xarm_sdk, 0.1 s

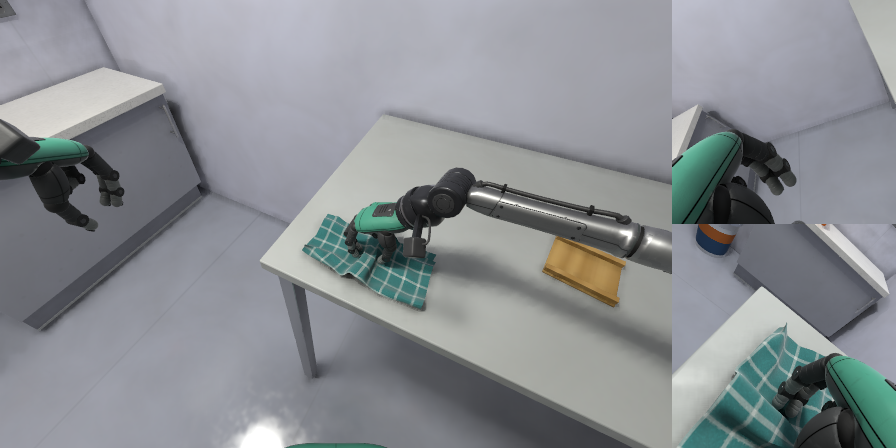R 479 -65 16, 0 0 -100, 46 89 0, 36, tips 14 20 125, 24 71 125, 6 72 125, -10 40 66, -22 39 60. L 419 330 201, 0 1 -100, -100 9 0, 31, tips 15 -24 124, 24 -69 125, 6 -70 125, -10 -40 66, -21 -39 59. Base. Head 0 42. Camera 128 0 495, 67 0 -74, 0 -100 0
right.set_servo_cartesian([479.1, -65.3, 15.9, 179.9, -0.3, 152.7])
right.set_gripper_position(322)
right.move_thumb(14.4, 20.0, 124.6)
right.move_index(23.8, 71.0, 125.5)
right.move_middle(6.3, 71.6, 125.0)
right.move_ring(-9.6, 39.9, 65.9)
right.move_little(-21.6, 38.9, 59.8)
left.set_servo_cartesian([419.1, 329.9, 201.1, -180.0, 0.4, -94.9])
left.set_gripper_position(272)
left.move_thumb(15.1, -23.9, 124.5)
left.move_index(23.6, -69.4, 125.2)
left.move_middle(6.3, -69.7, 124.9)
left.move_ring(-10.0, -40.4, 66.1)
left.move_little(-21.0, -39.3, 59.1)
base.move(0.0, 0.0, 0.0)
head.move(0.0, 42.0)

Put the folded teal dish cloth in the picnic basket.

right.set_servo_cartesian([479.1, -65.4, 13.2, 179.9, -0.4, 152.7])
right.set_gripper_position(224)
right.move_thumb(15.4, 26.9, 124.5)
right.move_index(23.8, 67.2, 125.4)
right.move_middle(6.3, 67.3, 125.0)
right.move_ring(-9.7, 39.7, 66.0)
right.move_little(-21.4, 38.9, 59.9)
left.set_servo_cartesian([419.6, 329.8, 201.0, -180.0, 0.4, -94.9])
left.set_gripper_position(270)
left.move_thumb(15.2, -24.1, 123.9)
left.move_index(23.9, -70.0, 126.0)
left.move_middle(6.3, -69.6, 124.8)
left.move_ring(-10.0, -40.4, 66.2)
left.move_little(-21.4, -39.6, 58.7)
head.move(0.0, 42.1)
